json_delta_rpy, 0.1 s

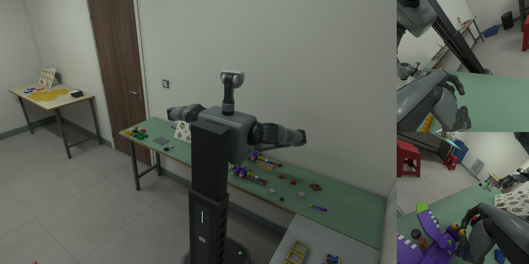R 358 90 840, -1 0 -100, -22 97 1, 4, tips 17 31 107, 25 58 108, 6 45 63, -14 43 57. L 395 520 924, -1 -2 -100, 58 81 -2, 13, tips 17 -26 108, 26 -67 109, 6 -44 75, -13 -41 67. Base. Camera -986 -601 1889, 70 54 -46, 61 -79 0

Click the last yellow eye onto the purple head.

{"right": {"position": {"x": 0.3, "y": 1.0, "z": -1.8}, "grip": 0.00}}
